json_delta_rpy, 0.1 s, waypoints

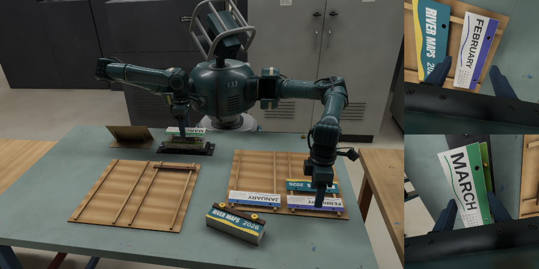R 282 -114 84, 0 0 -100, 100 1 0, 55. L 575 359 51, 0 -1 -100, 100 3 0, 70. Base. Camera 1318 209 696, -84 -21 -51, -20 98 -7

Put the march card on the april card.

{"right": {"position": {"x": 5.0, "y": -0.2, "z": -1.0}, "rotation": {"roll": 0.5, "pitch": 0.0, "yaw": -0.1}, "grip": 0.45}, "left": {"position": {"x": 0.0, "y": -0.1, "z": 0.2}}, "base": {"forward": -0.2, "left": -0.3, "turn_left": 0.0}}
